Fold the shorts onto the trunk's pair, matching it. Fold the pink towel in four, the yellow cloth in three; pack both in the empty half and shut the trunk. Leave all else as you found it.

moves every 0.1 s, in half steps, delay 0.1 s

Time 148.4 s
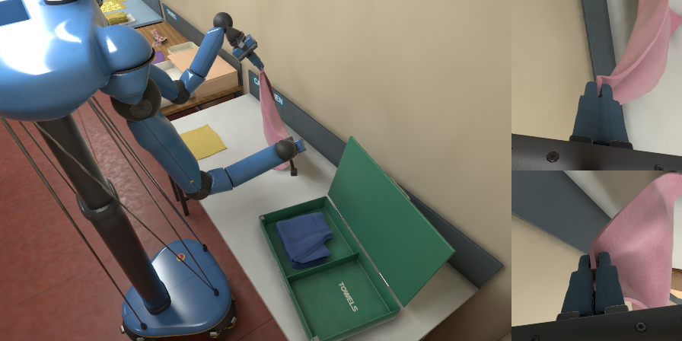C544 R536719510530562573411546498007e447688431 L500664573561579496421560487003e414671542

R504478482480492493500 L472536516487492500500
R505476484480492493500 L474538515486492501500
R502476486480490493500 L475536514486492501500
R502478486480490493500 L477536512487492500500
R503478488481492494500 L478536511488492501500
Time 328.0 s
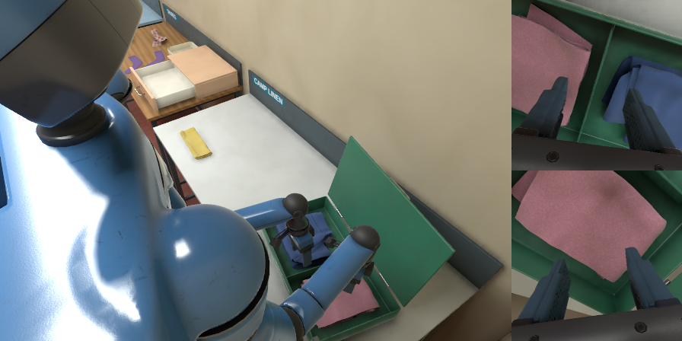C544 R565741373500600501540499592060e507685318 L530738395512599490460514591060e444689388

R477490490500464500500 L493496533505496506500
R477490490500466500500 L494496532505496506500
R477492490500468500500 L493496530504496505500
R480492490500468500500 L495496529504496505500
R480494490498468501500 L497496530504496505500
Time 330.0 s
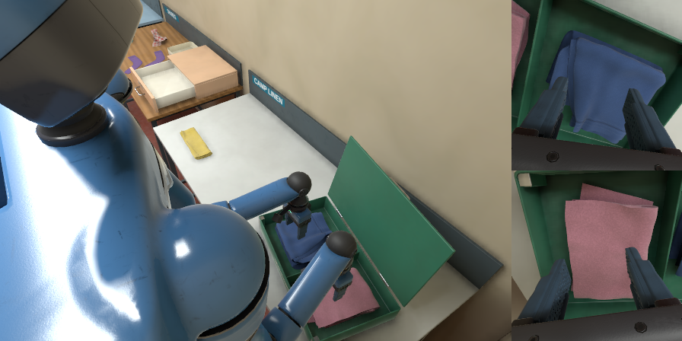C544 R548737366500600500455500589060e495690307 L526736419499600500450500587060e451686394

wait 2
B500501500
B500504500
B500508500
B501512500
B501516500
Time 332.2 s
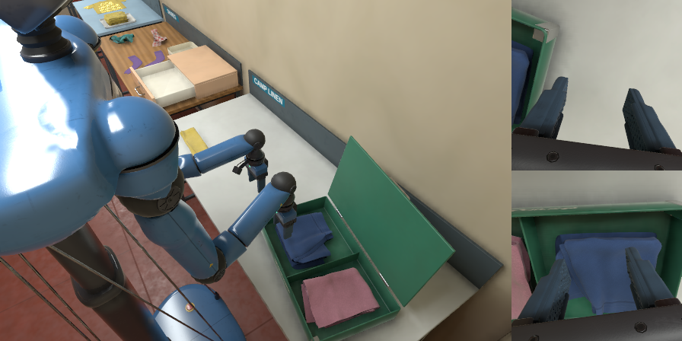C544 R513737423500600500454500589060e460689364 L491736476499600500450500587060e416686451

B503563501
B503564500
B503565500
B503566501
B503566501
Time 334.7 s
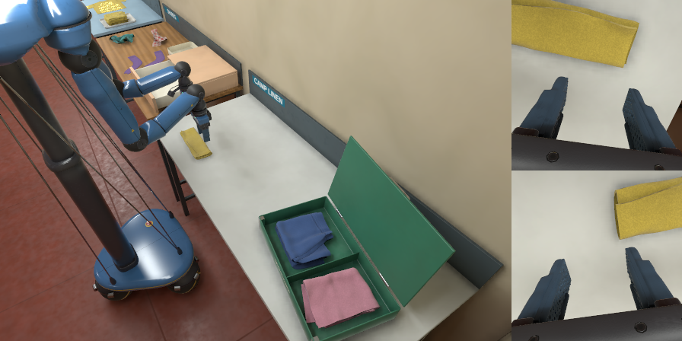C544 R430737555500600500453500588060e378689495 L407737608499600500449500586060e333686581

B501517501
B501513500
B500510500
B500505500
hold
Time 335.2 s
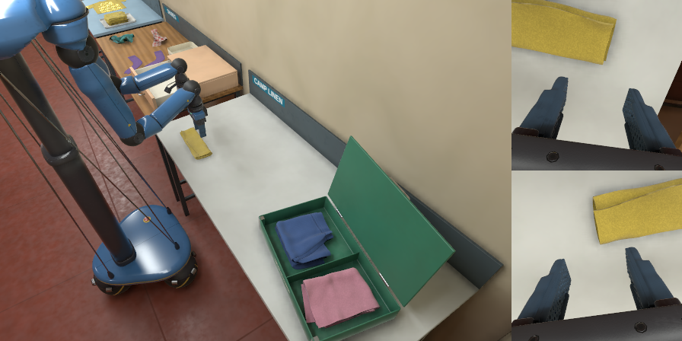C544 R425737562500600500453500588060e373689503 L402737615499600500449500586060e328686589

hold
R494514502500500500486 L496512488500500500486
R489528508 L491526482
R484536512 L488536477500502500500
R482540513500498500500 L486540475
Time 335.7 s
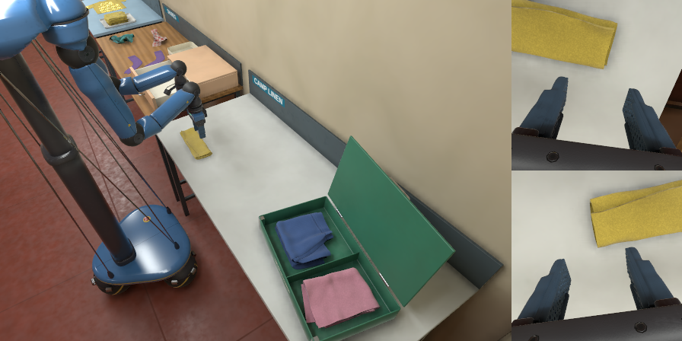C544 R424740563500600500453500588060e372690503 L401739613499600500449500586060e326687588

R482548513 L486548475500502500500
R484554512 L490554477
R489558508503498500500 L493558480502502499500
R494558505 L495556486500504497500
R497552502 L496552495
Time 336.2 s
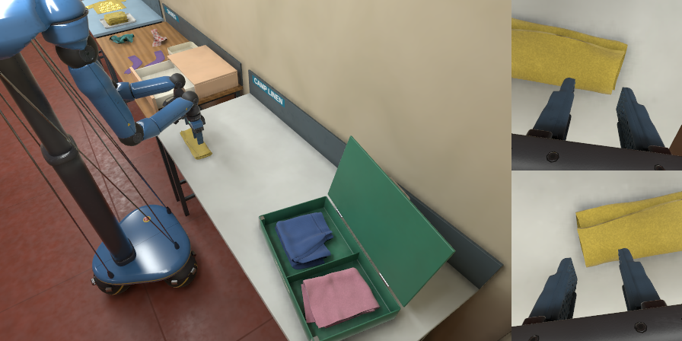C544 R420754566500600500452500588046e372690503 L398753607499600500451499587046e322688585

R498546501 L499548498
R498540501 L500540500500500500500
R498532501 L500532500
R500516500 L500518500
L500506500
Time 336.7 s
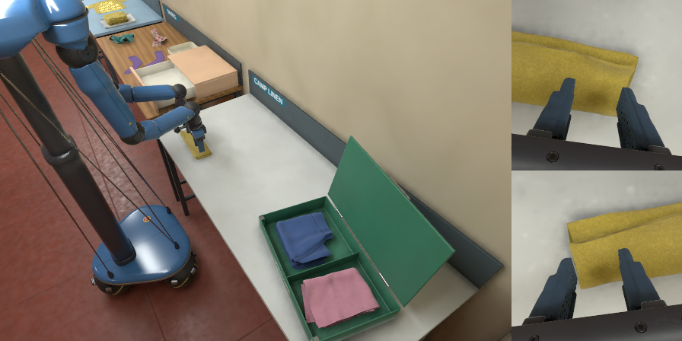C544 R419766567500600500452500588046e373689504 L398766606500600500452500588046e323688586

R500500500
R500500500
hold
hold
hold
R501498502
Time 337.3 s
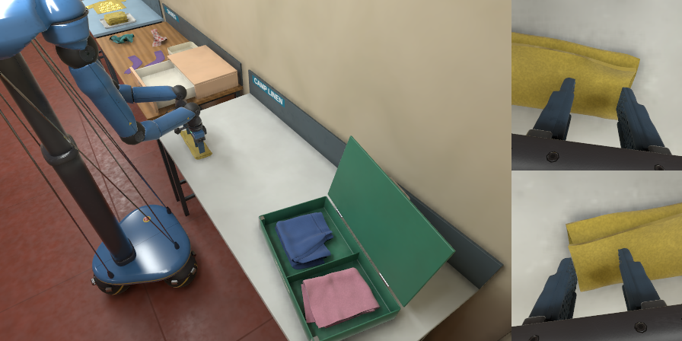C544 R419767567500600501452499588046e373689504 L398767606500600500452500588046e323688586

hold
hold
hold
R498506501 L500506500
R497512502 L500512500
R497514502 L500514500
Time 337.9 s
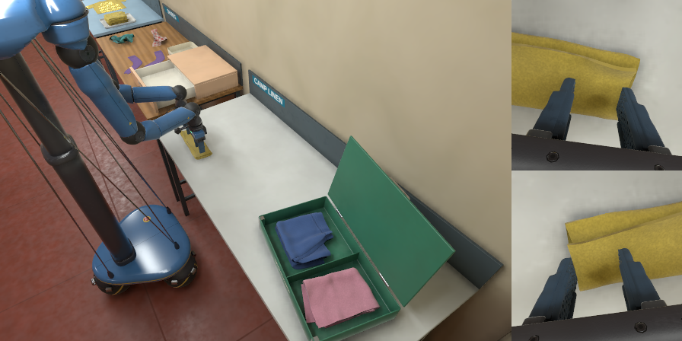C544 R419768567500600501452499588046e373689505 L398768606500600500452500588046e324687586

R497514502 L500514500
R495514504 L502512499
R496512505 L502512499
R498508501
hold
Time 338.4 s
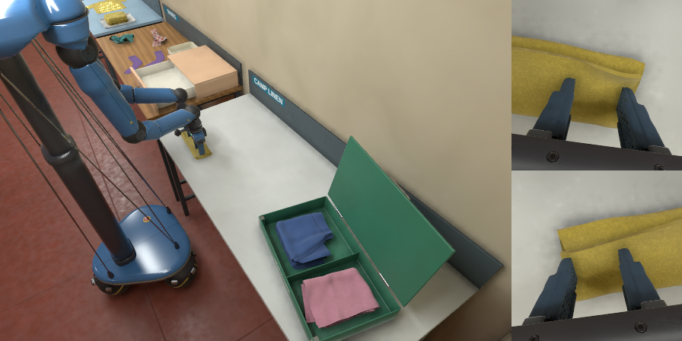C544 R418771568500600500452500588046e374689506 L398771606500600500452500588046e325687586

hold
L497500500
hold
R500502500 L500502500
R500504500 L500504500
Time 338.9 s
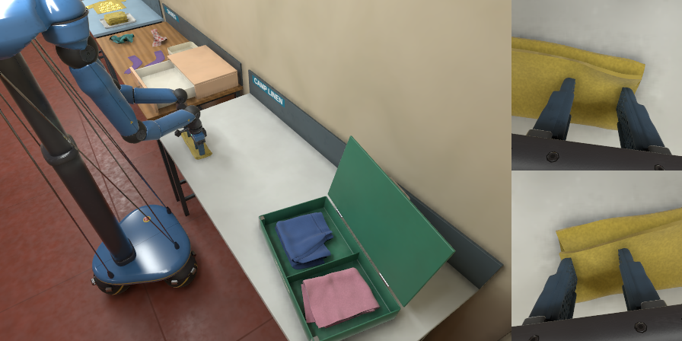C544 R419772568500600501452499588046e374689506 L398771606500600500452500588046e325687586

R500504500 L500506500
R500504500
R500504500 L500502500
R500506500 L500502500
R500506500 L500502500
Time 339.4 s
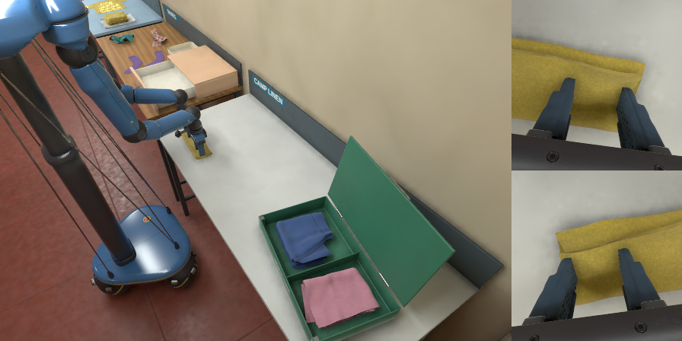C544 R419773568500600501452499588046e374689507 L398773606500600500452500588046e325687586

R500504500 L500504500
R500504500
L500502500
R500504500 L500502500
L500504500
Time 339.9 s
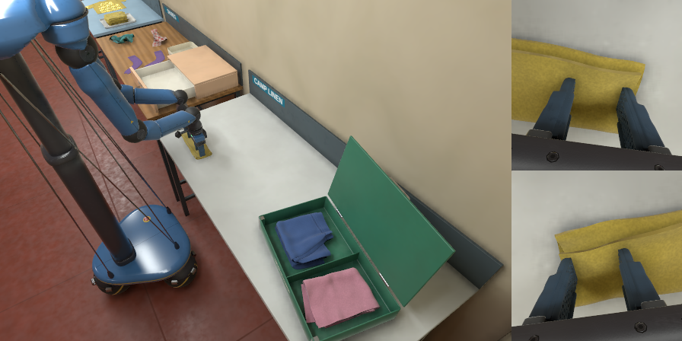C544 R419774568500600501452499588046e374689507 L398773606500600500452500588046e326687586

R500506500
L500504500
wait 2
R500504500498500501490 L500502500500500500490
R497504502498500501490 L502502499500500500490
R496506505500500500490 L504504495500500500490
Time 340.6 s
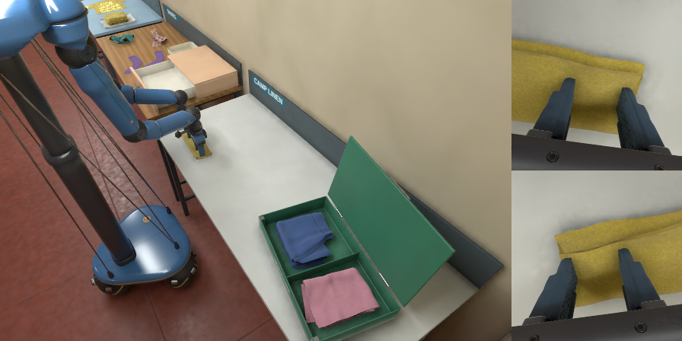C544 R419774568500600500452500588046e374689507 L398773606500600500452500588046e326687586

R496506505 L504504492
R496504505500500500493 L502504493
L502504496500500500497
R498506501
hold
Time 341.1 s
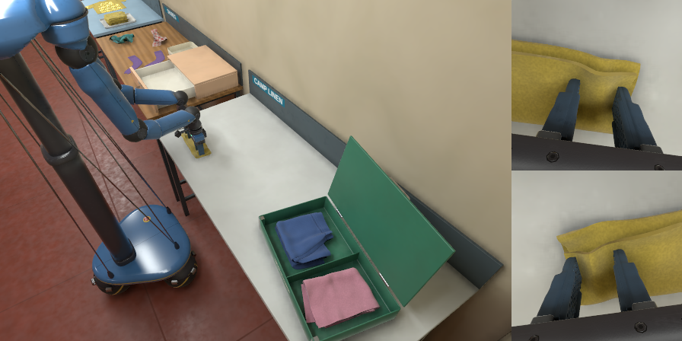C544 R418774569500600501452500588036e374689508 L399774605500600501452500587036e326687586

R498506501500498500496
R499506498
hold
hold
hold
R497506500498500501490 L502504499498500501490
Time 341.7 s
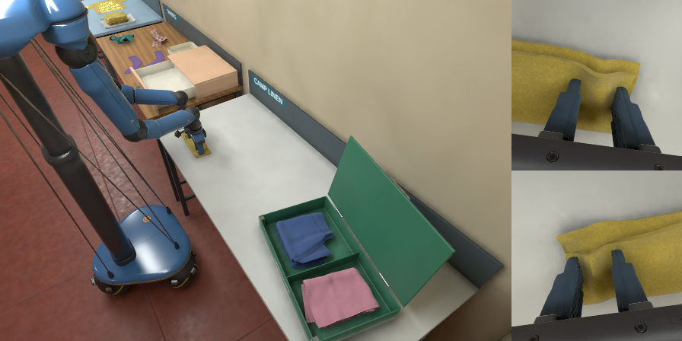C544 R418774570500600501451499587032e374689508 L399774605500600501452500587035e326687586

R497506502 L502504496498500501490
R497506502498500501497 L504506495500500500490
R495506504 L502506493
R495506504 L504504495
hold
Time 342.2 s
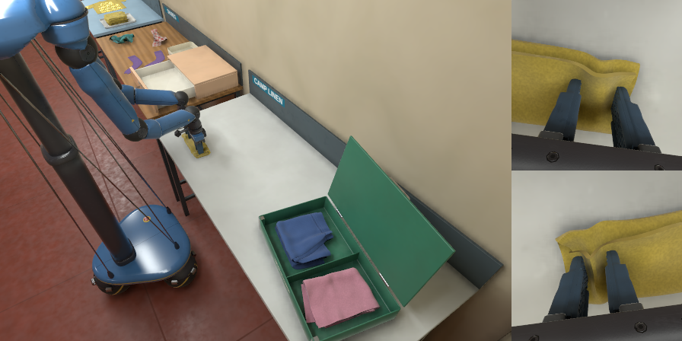C544 R417774571500600500451500587022e375688509 L399774604500600500451500587034e327687586

hold
hold
L500506500500500500490
hold
hold
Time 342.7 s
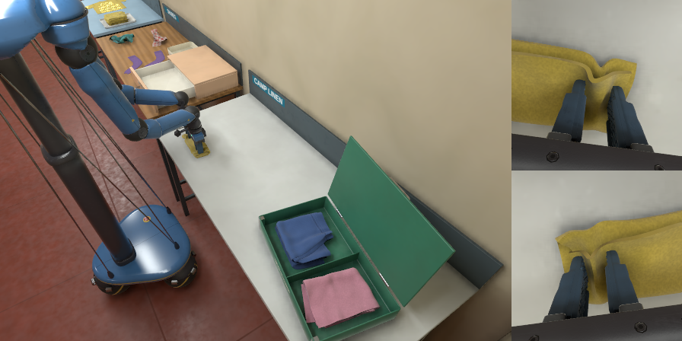C544 R417774571500600500451500587022e375688509 L399774603500600501451500587025e327687586

hold
R498506501500500500490 L500504500498500501490
R498506501500500500490 L500506497498500501490
R497506502500500500490 L500506497500500500492
R495506504 L502504496500500500492
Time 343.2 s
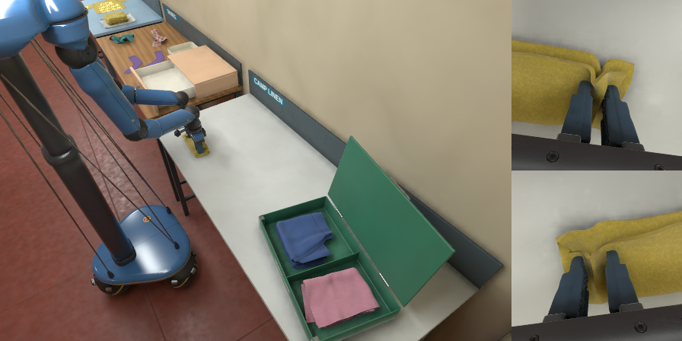C544 R417774571500600501451500587022e375688509 L400774603500600500451500587015e327686586

R497506502498500501491 L502506496500500500492
R497506500498500501492
R499506498498500501492
R499506498498500501492 L499506498500500500495
L500506500500500500495
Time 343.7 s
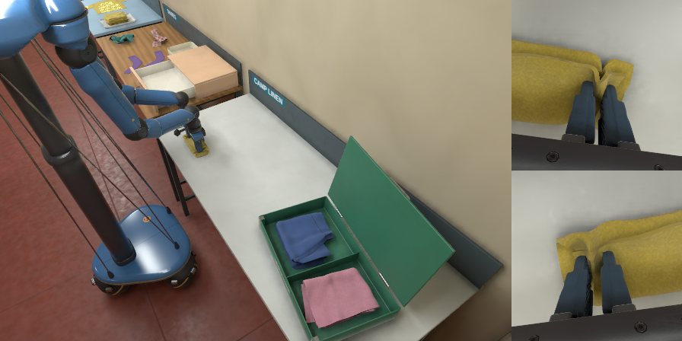C544 R417774572500600501451499587013e375688509 L400774602500600500451500587010e327686585

R499506496500500500494 L498506501498500501495
R499506496500500500494
R499506496497500500494 L498506501501500502500
hold
hold
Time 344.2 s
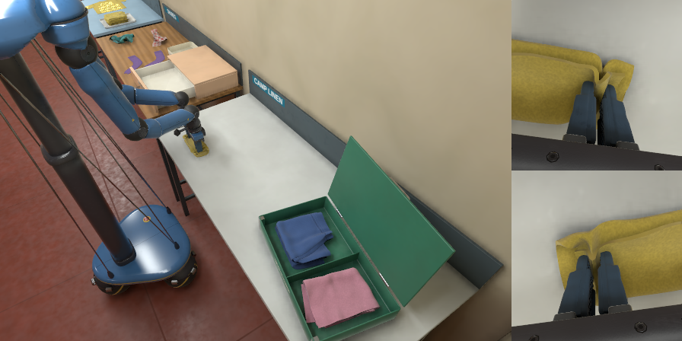C544 R417773572500600501451499587011e375688509 L400774602500600500452500588010e327686586

hold
hold
R499500496 L498498501
R499492496 L498490501
R499484496 L498484501
R500478497 L498476501
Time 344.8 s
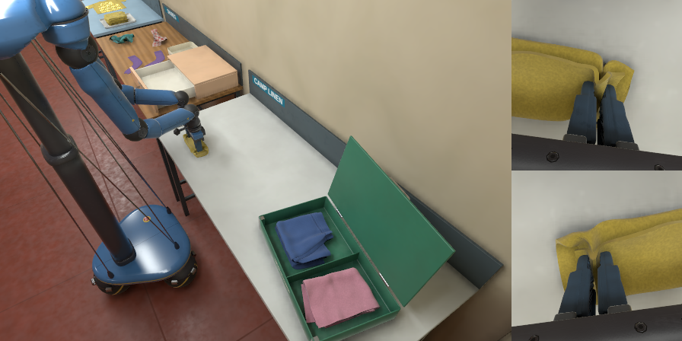C544 R416772572500600501451500587010e374688509 L400772602500600500452500588009e327687585

R499474496 L497472500
R499474496 L497472500
R500478497 L498476501
R502482499498502501500 L500482503
L500490503
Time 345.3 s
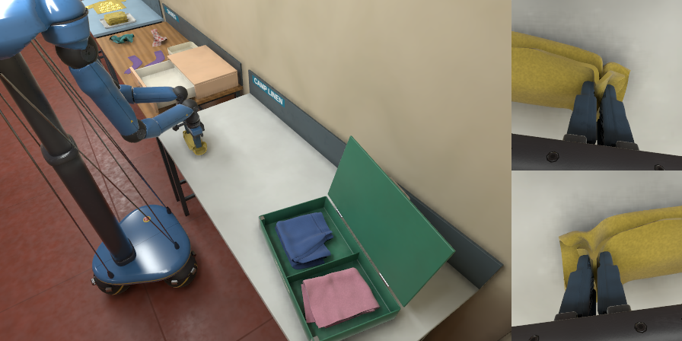C544 R416765572500600500451500587009e373689507 L400765602500600500452500588009e324687585

L500498503500500500500
R502500496
hold
R500498497 L498498501
R499496498499502498500 L500494503501502502500
R497492500500506500500 L502490506501506502500
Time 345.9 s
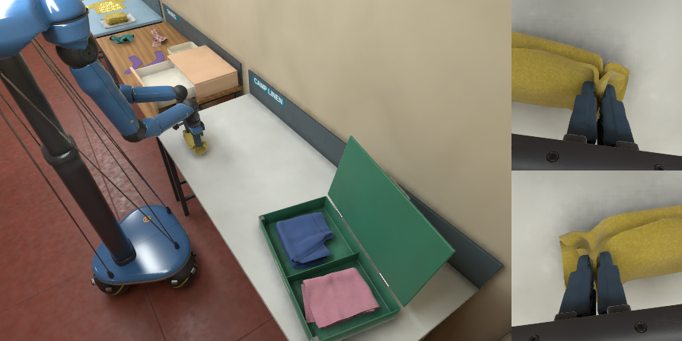C544 R416765572499600500452499588009e373689507 L400765602500600500452501588009e324687585

R497490500500508500500 L504488509500508500500
R497488500500510500500 L504488509500510500500
R494486499500512500500 L507486510500512500500
R493484500500512500500 L508482511503512500500
R493482500501514502500 L507480512503514500500
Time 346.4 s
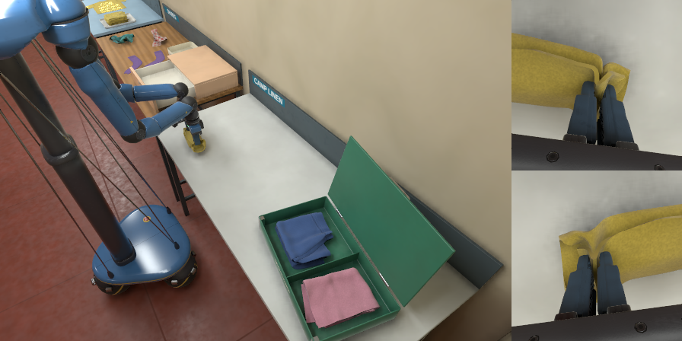C544 R415761573499600501460499592009e372689506 L402761604500600499460501592009e326687586

R493482500501516502500 L507480512500516500500
R491480502501518502500 L511478514500518500500
R489478506501522502500 L512476516501522502500
R489474506503524500500 L515474516501524502500
R486472505503524500500 L516472518502524499500
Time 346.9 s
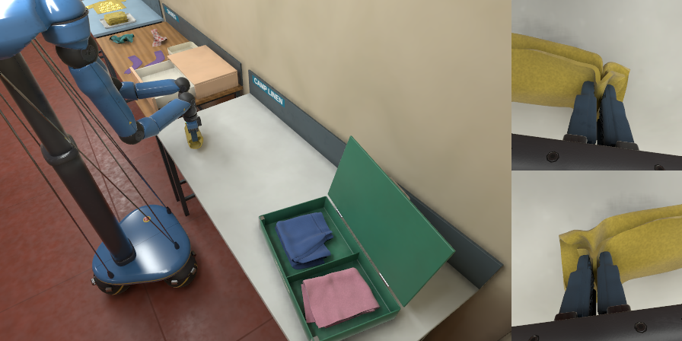C544 R413756574498600504474496596009e371689505 L404756607500600499474500596009e328686587

R486472508503526500500 L516470518502526499500
R486472508503528500500 L518470517500528500500
R484474509503530500500 L518470517500528500500
R484474512503530500500 L518472517502530499500
R484474512503530500500 L519472516503530500500
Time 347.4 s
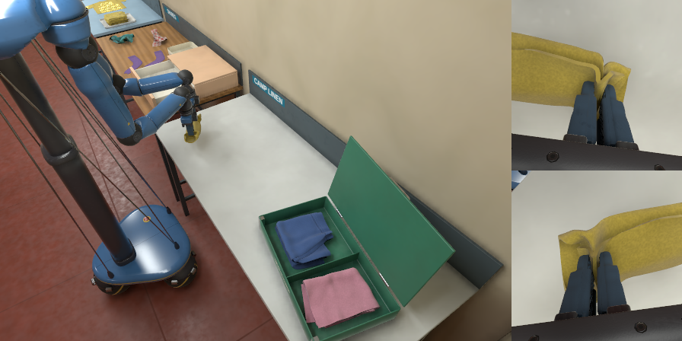C544 R409748578500600508501492600009e369690503 L409748611500600499500501600009e333684589

R484476512503530500500 L521474514501530502500
R485478514504530499500 L520476513500530500500
R484480515504528499500 L517478512502528499500
R484482515503526500500 L516480511502528499500
R486484515502526499500 L517482510500526500500
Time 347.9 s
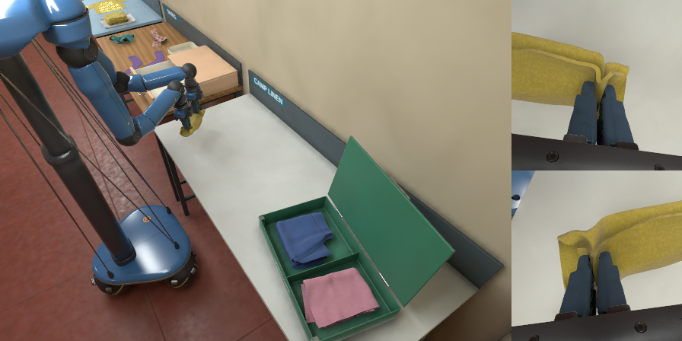C544 R406742581503599512525488596009e369690503 L413742614500600500525500597009e337682591

R488486514502524499500 L514486509500524500500
R490488513502522499500 L513488508502522499500
R491492512502520499500 L511490504502520499500
R490494510502518499500 L510492503500518500500
R490494507503516500500 L508494504500514500500
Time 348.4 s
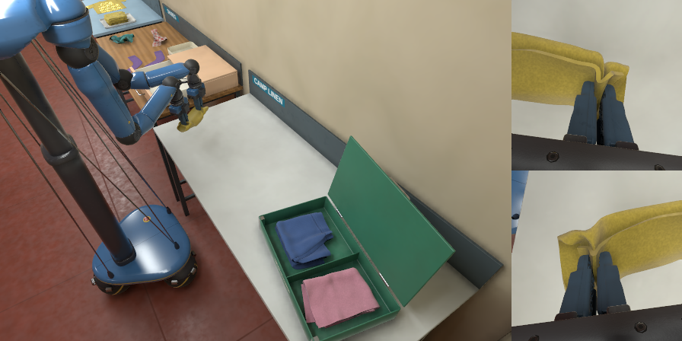C544 R403739586506599513544486589009e368690505 L417739616500600500545500589009e341680592

R493494508502514499500 L508494504502512499500
R495498506502512499500 L508496504502512499500
R495500506500510500500 L507498502500512500500
R494500505500508500500 L504498502500510500500
R495498504500508500500 L504498502500508500500
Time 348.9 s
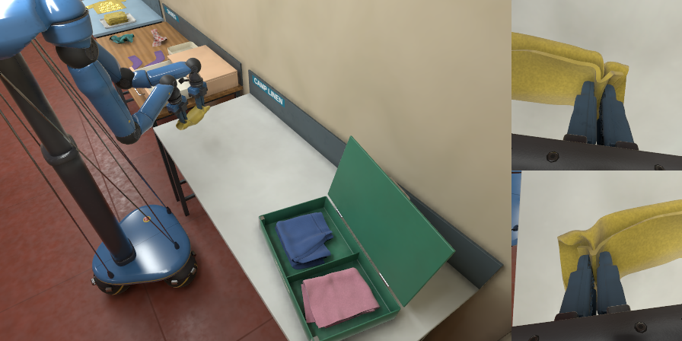C544 R401738588509599514554483582009e368689506 L419738617500600500555501583009e343679593

hold
R497500500
hold
hold
B500500499
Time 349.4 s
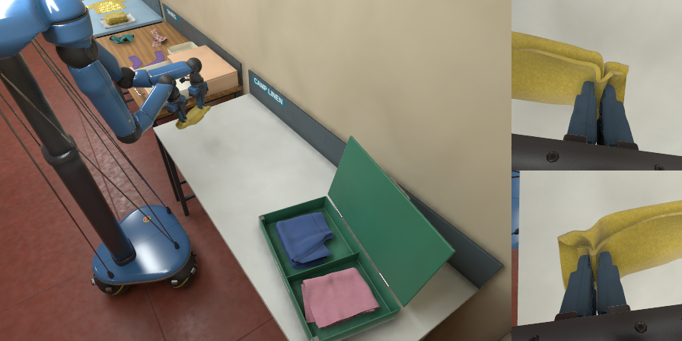C544 R400738589510599514557483580009e368689506 L420738617499600499558501582009e344679593

B502495493
B505485482
R504500495 B508473469
B510464456
B512455446
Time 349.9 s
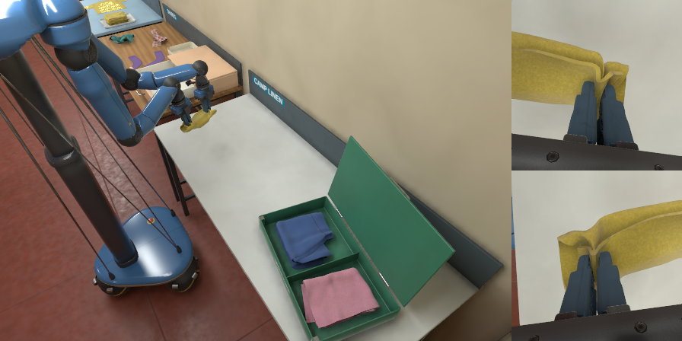C544 R410738579511599512562483576009e372689500 L431738605500600499563501577009e352679588

B513448437
B514443431
B514440428
B514439427
B514441427
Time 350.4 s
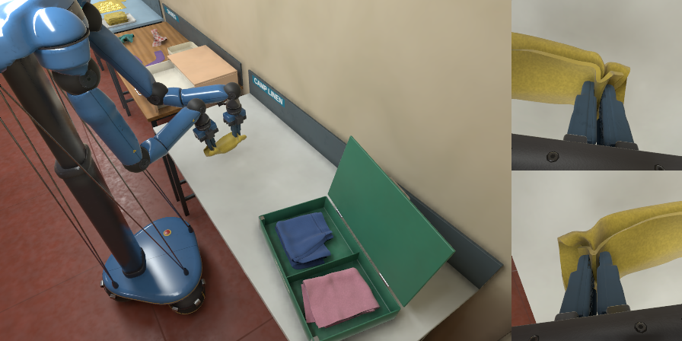C544 R448738524514599510581483556009e388689457 L475738543499600499583501556009e396679547

B514444431
B513449437
B512456446
B510465456
B507474468
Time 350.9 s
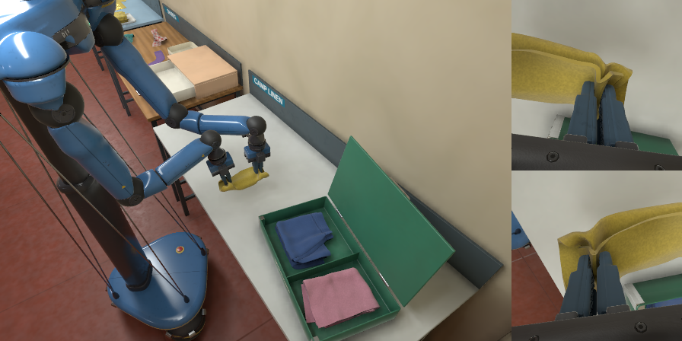C544 R464738478515599507591483537009e391689428 L495738491499600500593501538008e416679515

B504484481
hold
hold
hold
hold
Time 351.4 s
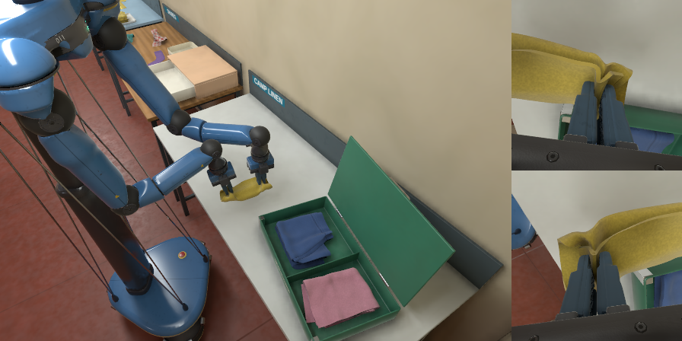C544 R465738468516599506593483533008e391689419 L497738480499600500594501533008e421679504

hold
hold
hold
hold
hold
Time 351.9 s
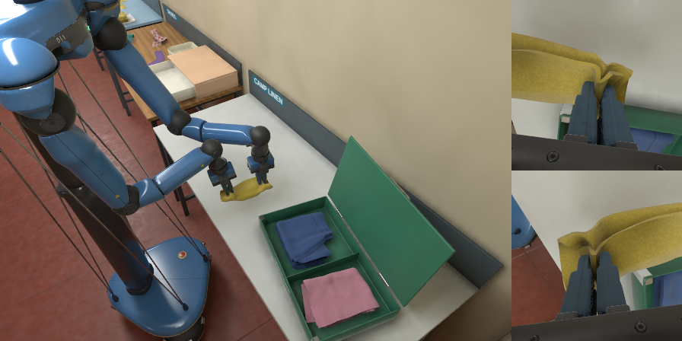C544 R465738467516599506593483533008e391689419 L497738479499600500594501533008e421679504

R500500503500500500500 L500500503500500500500
B501498500
B504495500
B508490500
B512485500
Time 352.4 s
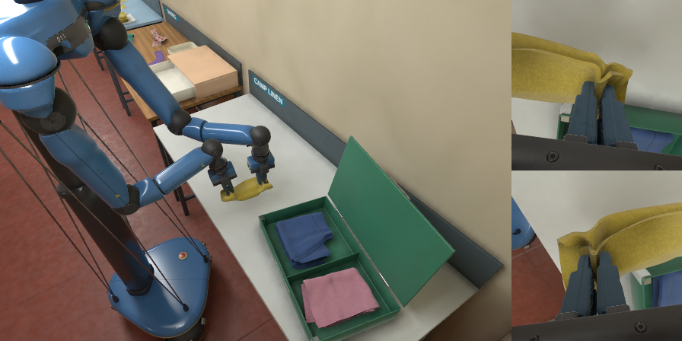C544 R467738466516599506593483533008e393689417 L498738478499600500594501534008e423678502

R502500496 B516480500
B519477500
B522473500
B525469500
B527465500
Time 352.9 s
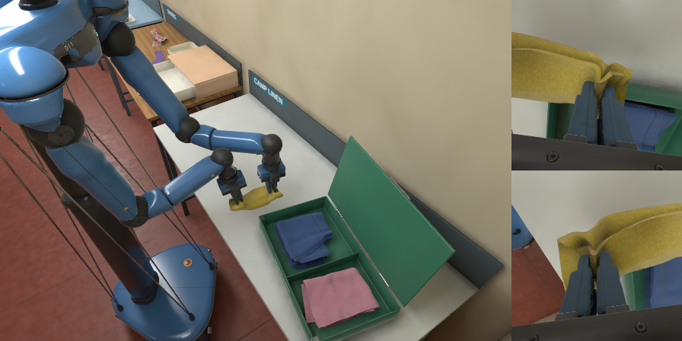C544 R478738452516599506593483533008e404689403 L510738464499600500594501534008e434678488

B529463500
B532460500
B534458500
B535456501
B536455501
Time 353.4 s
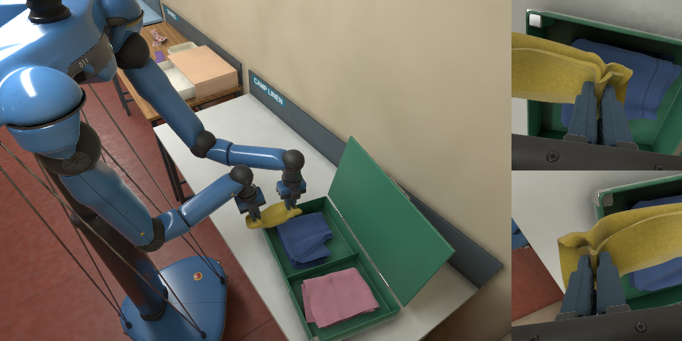C544 R496738430516599506593483533008e422689380 L528738441499600500594501534008e452678465

B536455500
B536455500
B536455500
B535456500
B534457500
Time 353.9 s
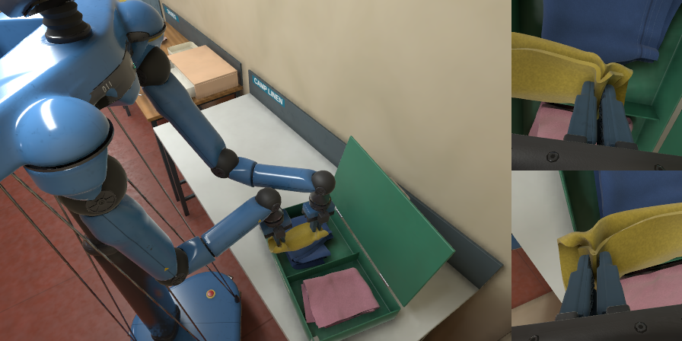C544 R514738407516599506593483533008e438689360 L546738419499600500594501534008e468678445

B533458500
B532461500
B529464501
B526467501
B524470500
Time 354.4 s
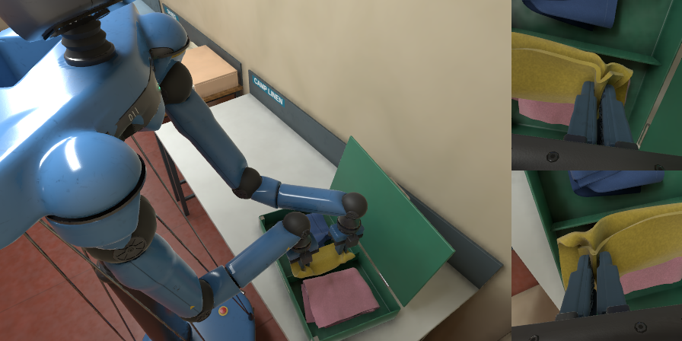C544 R532738385516599506593483533008e456689338 L564738397499600500594501534008e486678423

B521474500
B517478500
B514482500
B511487500
B507491500
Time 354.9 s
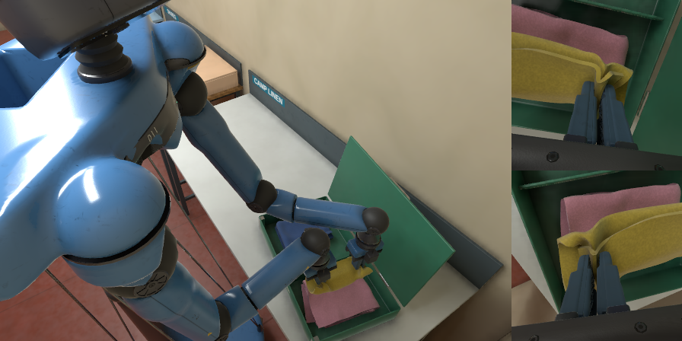C544 R542738373516599506593483533008e467689325 L574738384499600500594501534008e497678410

hold
hold
hold
hold
hold
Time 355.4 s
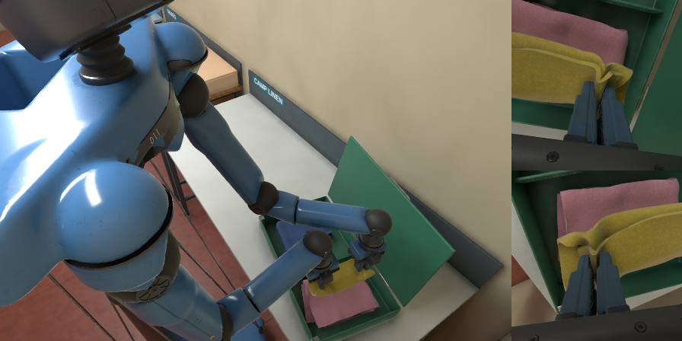C544 R543738372516599506593483533008e469689322 L574738383499600500594501534008e499678407

hold
R502510496 L502510496
R500520497 L502520496
R499526498 L502526496
R499530496 L502528496
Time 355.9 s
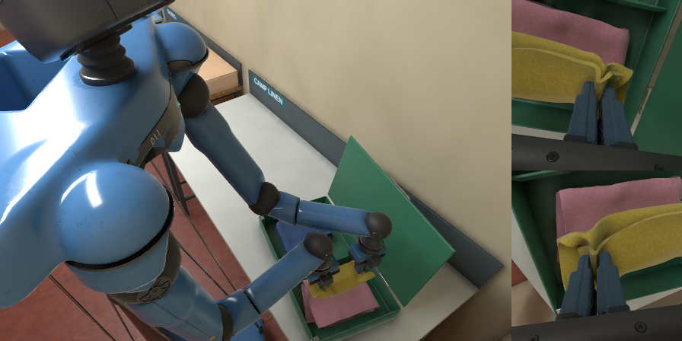C544 R543741371516599506593483533008e469689322 L575741382499600500594501534008e499678407

R499534496 L502532496
R499538496500502500500 L502538496500502497500
R499542498 L500542497
R499544498 L500544500
R499544498 L500542500
